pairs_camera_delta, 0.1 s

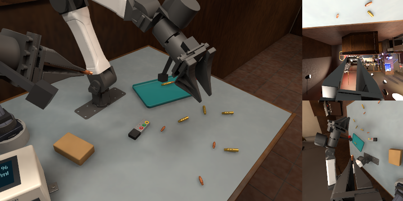R -127 -51 385, 51 0 86, -27 95 16, 5. L 128 -14 551, 57 80 -20, 80 -49 34, 30. Camera 527, 5 -78 -62

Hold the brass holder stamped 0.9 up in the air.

R: rotation rx=+0.0 ry=-0.1 rz=+0.0 grip=-4 | L: position x=+38 y=+4 z=+36 rotation rx=+0.4 ry=-14.3 rz=-2.7
